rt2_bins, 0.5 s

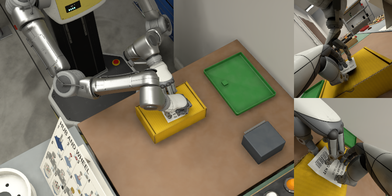R 727 59 89, 1 0 -100, 16 99 0, 40, tips 14 23 134, 26 79 135, 7 78 135, -11 44 71. L 657 63 97, 44 -4 -90, -90 8 -44, 18, tips 15 -32 134, 26 -66 135, 6 -66 135, -11 -45 68. Base. Camera 1463 -476 1646, -47 26 -85, 56 83 -5

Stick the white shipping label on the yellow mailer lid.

0 128 128 128 128 128 128 157 128 128 128 128 128 128 129 128 129 128 128 128 126 128 124 131 175 129 215 128 125 128 128 128 128 128 128 129 128 129 129 128 128 128
